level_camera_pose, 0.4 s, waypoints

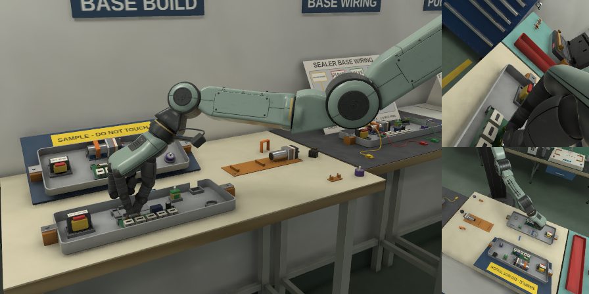R -202 395 793, -11 99 4, -88 -8 -47, 0, tips 20 48 148, 22 62 150, 8 53 87, -13 49 78. Base. Camera 439, -1 31 95, 100 2 0
R449599448489599504412492453000t500500500i500500500m500500500r500500500 B500500500

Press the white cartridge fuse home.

R449605448489599504412493453000t501510496i502490496m500500494r500500494
